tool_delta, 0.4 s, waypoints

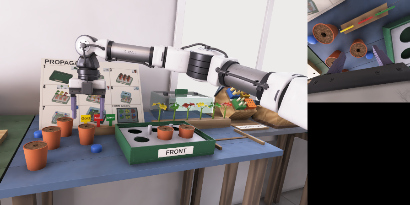R -206 204 667, 1 100 -1, 98 -1 21, 76. Base. Camera 301, 2 21 98, 100 -8 0

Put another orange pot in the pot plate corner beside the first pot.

R501496501501501500500
